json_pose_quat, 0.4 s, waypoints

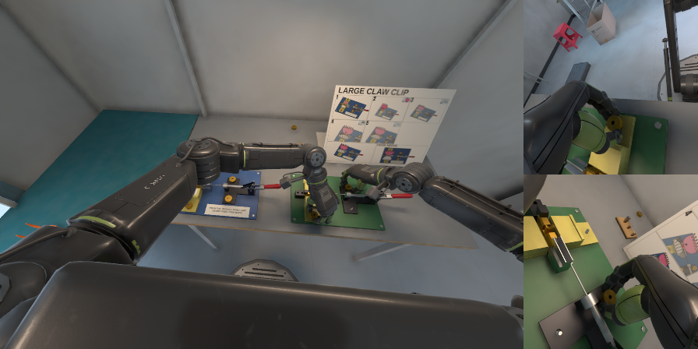R 446 -293 38, -1 -1 -100, 84 54 -1, 18, tips 15 30 125, 24 61 126, 6 65 125, -10 43 56, -22 42 51. L 326 -157 38, 0 1 -100, 79 61 1, 19, tips 15 -28 124, 24 -62 126, 6 -63 125, -10 -43 56, -22 -42 51. Base. Head 5 56. Camera 93 3 611, 55 5 -83, 9 -100 0
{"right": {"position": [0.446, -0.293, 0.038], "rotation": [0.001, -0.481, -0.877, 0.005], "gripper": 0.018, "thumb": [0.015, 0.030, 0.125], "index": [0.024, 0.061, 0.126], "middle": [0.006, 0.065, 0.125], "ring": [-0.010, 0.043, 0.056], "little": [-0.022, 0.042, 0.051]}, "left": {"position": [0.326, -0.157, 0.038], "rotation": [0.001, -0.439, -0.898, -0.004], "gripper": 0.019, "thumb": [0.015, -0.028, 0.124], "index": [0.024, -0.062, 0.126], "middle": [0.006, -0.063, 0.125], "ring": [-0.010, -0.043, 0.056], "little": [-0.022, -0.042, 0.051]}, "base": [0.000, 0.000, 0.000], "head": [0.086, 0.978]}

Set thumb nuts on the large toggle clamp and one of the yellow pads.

{"right": {"position": [0.449, -0.295, 0.037], "rotation": [0.003, -0.244, -0.970, -0.001], "gripper": 0.049, "thumb": [0.015, 0.011, 0.124], "index": [0.025, 0.083, 0.125], "middle": [0.006, 0.085, 0.125], "ring": [-0.010, 0.042, 0.060], "little": [-0.022, 0.041, 0.054]}, "left": {"position": [0.327, -0.155, 0.037], "rotation": [0.000, -0.167, -0.986, -0.007], "gripper": 0.052, "thumb": [0.015, -0.008, 0.124], "index": [0.024, -0.085, 0.125], "middle": [0.006, -0.085, 0.125], "ring": [-0.010, -0.042, 0.060], "little": [-0.021, -0.040, 0.054]}}
